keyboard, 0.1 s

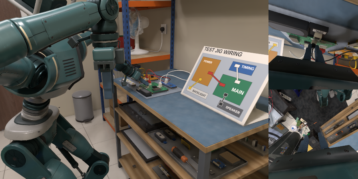R -74 181 502, 0 100 0, 0 0 100, 33. L 57 378 1177, 69 66 31, -44 4 90, 13. Base. Camera 424, -1 33 94, 100 4 0

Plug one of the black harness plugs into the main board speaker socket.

L> x13
